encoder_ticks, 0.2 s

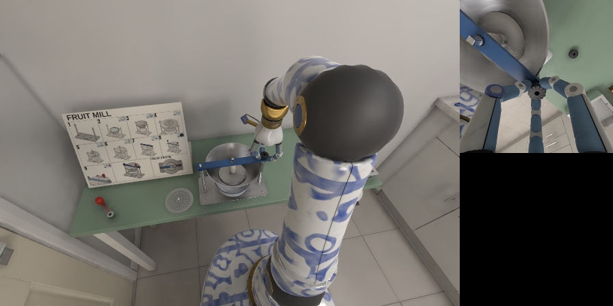R joints 2 10 -9 116 3 54 64, 436 -64 1002, 1 1 -100, 23 -97 -1, 22, tips 0 -17 145, 18 4 146, -19 10 145. Torso joints 528. Base. Head -11 50. Camera 16 138 1548, 63 -12 -77, -19 -98 0
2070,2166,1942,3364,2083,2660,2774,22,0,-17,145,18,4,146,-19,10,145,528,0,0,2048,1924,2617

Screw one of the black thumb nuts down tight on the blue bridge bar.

2038,2163,1905,3367,2087,2657,3074,7,0,2,135,-14,1,129,5,-7,129,528,0,0,2048,1924,2617
